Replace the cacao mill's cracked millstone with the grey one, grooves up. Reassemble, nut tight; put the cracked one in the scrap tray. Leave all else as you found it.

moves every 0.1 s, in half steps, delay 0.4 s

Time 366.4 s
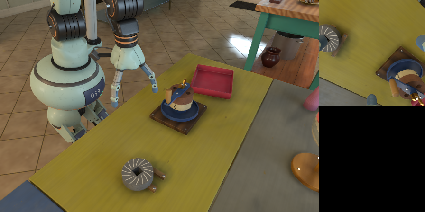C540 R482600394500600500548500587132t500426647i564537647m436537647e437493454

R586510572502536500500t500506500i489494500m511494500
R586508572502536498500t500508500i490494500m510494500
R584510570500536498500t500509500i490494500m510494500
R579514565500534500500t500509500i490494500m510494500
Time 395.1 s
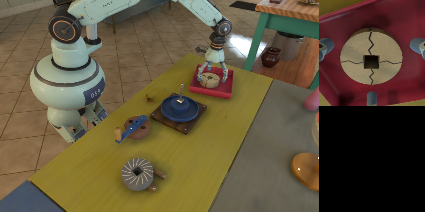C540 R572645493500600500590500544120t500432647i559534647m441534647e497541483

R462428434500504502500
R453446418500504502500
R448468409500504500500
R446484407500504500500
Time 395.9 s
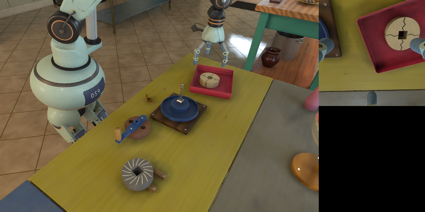C540 R559614471501600501591499541120t500432647i559534647m441534647e480516472

R446500405500504502500
R446500405500504502500
R444500403498506500500
R444500405498506500500
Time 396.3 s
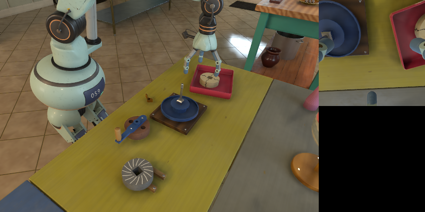C540 R547613449501600500593499538120t500432647i559534647m441534647e472509464

R444500405500504502500
R446500405500504502500
R444502403498504500500
R444500405498504500500
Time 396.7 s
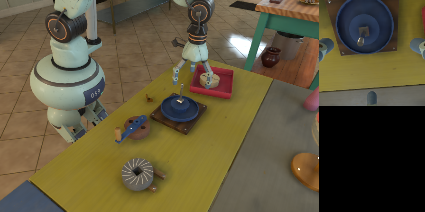C540 R534613429501600500594499534120t500432647i559534647m441534647e465506457

R444500405500506502500
R446500405500506502500
R446502403498504500500
R446502403498504500500
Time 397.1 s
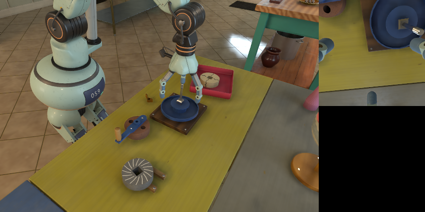C540 R522614408501600500595499531120t500432647i559534647m441534647e460505449

R444508403500506500500
R444514405
R446520405498504502500
R450530409498504502500
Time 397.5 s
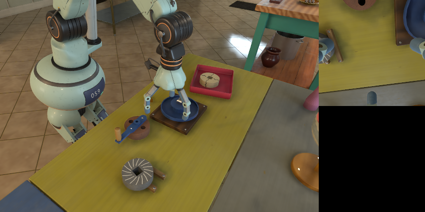C540 R510614387501600500596499528120t500432647i559534647m441534647e457506441

R453548416498504500500
R458562428498504500500
R470572449
R483574468498502500500
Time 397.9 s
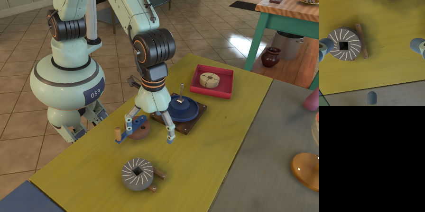C540 R498617366500600501597500525120t500432647i559534647m441534647e455511430

R493558485
R498534498
R500516502
hold
